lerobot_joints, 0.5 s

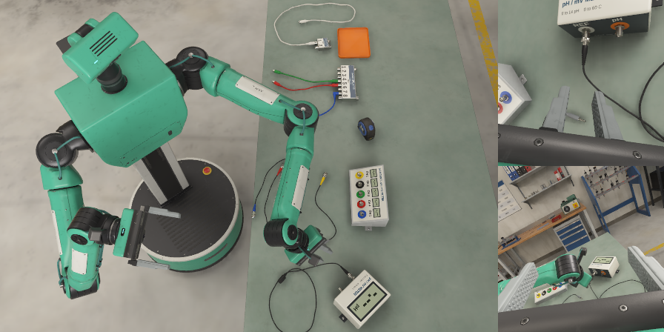R joints 51 25 -14 128 -127 72 30, 586 -122 400, 73 68 -7, 64 -72 -27, 110. L joints 84 25 -85 76 -132 97 42, 771 214 91, 39 44 -81, -2 -87 -49, 28. Torso joints 590. Camera 1020 -95 1310, -45 23 -86, 59 80 -10
{"right_j1.pos": 51.0, "right_j2.pos": 25.3, "right_j3.pos": -13.5, "right_j4.pos": 127.6, "right_j5.pos": -127.4, "right_j6.pos": 71.6, "right_j7.pos": 29.8, "right_grip.pos": 100, "left_j1.pos": 83.6, "left_j2.pos": 24.6, "left_j3.pos": -85.2, "left_j4.pos": 76.3, "left_j5.pos": -131.9, "left_j6.pos": 96.6, "left_j7.pos": 41.9, "left_grip.pos": 26, "t1.pos": 589.7}

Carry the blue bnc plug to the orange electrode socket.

{"right_j1.pos": 51.0, "right_j2.pos": 25.3, "right_j3.pos": -13.6, "right_j4.pos": 127.5, "right_j5.pos": -127.5, "right_j6.pos": 71.6, "right_j7.pos": 29.8, "right_grip.pos": 100, "left_j1.pos": 79.2, "left_j2.pos": 39.0, "left_j3.pos": -78.7, "left_j4.pos": 104.0, "left_j5.pos": -120.7, "left_j6.pos": 93.7, "left_j7.pos": 39.1, "left_grip.pos": 26, "t1.pos": 589.7}
